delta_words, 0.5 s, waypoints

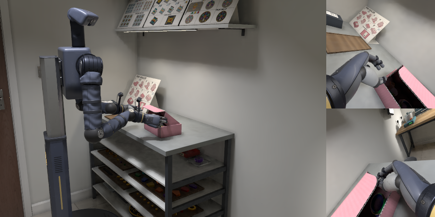R 8 497 1766, 62 33 71, 75 0 -66, 0, tips 16 38 125, 23 53 126, 7 53 125, -10 43 56, -22 42 51. L -153 490 1947, 92 38 13, 12 4 -99, 27, tips 15 -25 125, 24 -68 125, 6 -68 125, -10 -40 66, -21 -40 59. Base. Camera 1457, 0 23 97, 100 0 0

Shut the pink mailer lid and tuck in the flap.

R right 1 down 2 tipnear 1t498513495i499492497m500499499r500499500l501499500 L left 20 up 30 away 20 tipaway 12 cw 10 tipleft 12 open 9t500505500i500495500m500495500r500500500l500501501 B500500500
